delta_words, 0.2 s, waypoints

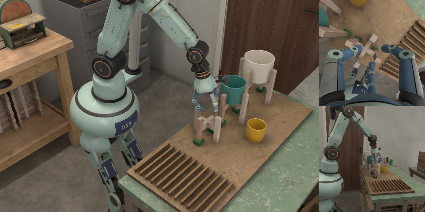R 204 915 1194, 25 96 -10, -62 8 -78, 53, tips 0 -35 147, 30 17 146, -30 17 146. Base. Camera 1118, 0 61 80, 100 1 0

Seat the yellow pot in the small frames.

R right 50 down 8 near 33 tipaway 1 ccw 4 tipright 4 open 11t500493500i506504500m494504500 B500500500
